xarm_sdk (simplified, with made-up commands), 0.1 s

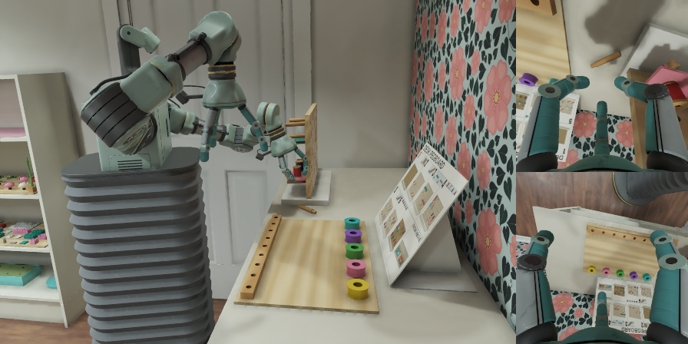R 304 -411 351, 0 0 -100, 57 82 0, 142, tips 0 -82 147, 71 41 147, -71 41 147. L 535 69 136, 36 -11 -92, -41 87 -27, 44, tips 0 30 147, 26 -15 146, -26 -15 147. Base. Camera 313 -1289 530, 6 96 -26, 100 -8 -5
right.set_servo_cartesian([304.3, -410.7, 350.7, 180.0, -0.2, 145.2])
right.set_gripper_position(850)
right.move_thumb(0.0, -81.9, 146.7)
right.move_index(70.7, 40.8, 146.7)
right.move_middle(-70.7, 40.8, 146.7)
left.set_servo_cartesian([535.0, 69.1, 136.0, -163.9, 15.7, -150.3])
left.set_gripper_position(262)
left.move_thumb(0.0, 29.8, 147.0)
left.move_index(26.1, -14.7, 146.4)
left.move_middle(-26.0, -14.9, 146.6)
base.move(0.0, 0.0, 0.0)

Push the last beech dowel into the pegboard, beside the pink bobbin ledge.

right.set_servo_cartesian([304.4, -410.5, 350.7, 180.0, -0.1, 145.2])
right.move_thumb(0.0, -81.8, 146.7)
right.move_index(70.7, 40.8, 146.8)
left.set_servo_cartesian([542.7, 57.3, 122.0, -169.0, 10.2, -141.4])
left.set_gripper_position(260)
left.move_thumb(0.0, 29.8, 146.9)
left.move_index(25.7, -14.9, 147.1)
left.move_middle(-26.3, -15.4, 147.2)
base.move(0.0, -0.1, 0.0)
